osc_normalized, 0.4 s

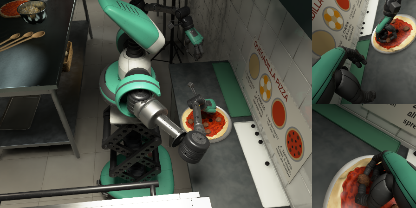R 373 -30 28, -8 34 -94, 97 23 0, 11, tips 17 27 106, 18 62 109, 7 43 69, -10 41 61, -22 40 56. L 330 190 236, 1 1 -100, -59 81 0, 62, tips 15 -8 124, 24 -85 125, 6 -86 125, -9 -40 66, -21 -39 59. Base. Camera 32 -1015 1162, 6 68 -73, 100 -9 -1

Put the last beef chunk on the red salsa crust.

[-0.020, 0.036, -0.096, 0.002, 0.000, 0.017, 0.85, 0.000, 0.000, 0.000, 0.000, 0.000, 0.000, 0.000, 0.000, 0.000, 0.000, 0.000, 0.000, 0.000, 0.000, 0.000, 0.000, 0.000, 0.000, 0.000, 0.000, 0.000, -0.29, 0.000, 0.000, 0.000, 0.000, 0.000, 0.000, 0.000, 0.000, 0.000, 0.000, 0.000, 0.000, 0.000, 0.000, 0.000, 0.000, 0.000, 0.000]
